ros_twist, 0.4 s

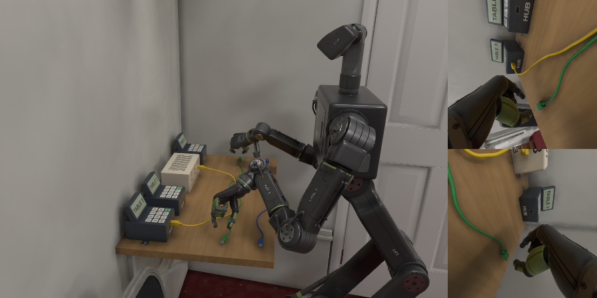R 397 -500 55, 1 -70 -71, 100 1 0, 17, tips 15 24 124, 15 69 125, 7 44 74, -10 40 66, -21 40 59. L 408 162 55, 4 70 -72, -100 6 0, 17, tips 15 -24 125, 16 -69 126, 6 -44 74, -10 -40 66, -22 -39 60. Base. Camera 297 1283 757, 9 -93 -36, -99 -10 1

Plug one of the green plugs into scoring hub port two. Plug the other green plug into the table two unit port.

right_twist: {linear: {x: -0.015, y: -0.018, z: -0.011}, angular: {x: 0.02, y: 0.00, z: -0.07}}
right_gripper: {position: 0.017}
right_thumb: {thumb_x: 0.000, thumb_y: 0.000, thumb_z: 0.000}
right_index: {index_x: 0.000, index_y: 0.000, index_z: 0.000}
right_middle: {middle_x: 0.000, middle_y: 0.000, middle_z: 0.000}
right_ring: {ring_x: 0.000, ring_y: 0.000, ring_z: 0.000}
right_little: {little_x: 0.000, little_y: 0.000, little_z: 0.000}
left_twist: {linear: {x: -0.022, y: 0.002, z: -0.008}, angular: {x: 0.01, y: -0.01, z: 0.11}}
left_gripper: {position: 0.017}
left_thumb: {thumb_x: 0.000, thumb_y: 0.000, thumb_z: 0.000}
left_index: {index_x: 0.000, index_y: 0.000, index_z: 0.000}
left_middle: {middle_x: 0.000, middle_y: 0.000, middle_z: 0.000}
left_ring: {ring_x: 0.000, ring_y: 0.000, ring_z: 0.000}
left_little: {little_x: 0.000, little_y: 0.000, little_z: 0.000}
cmd_vel: {linear: {x: 0.000, y: 0.000}, angular: {z: 0.000}}
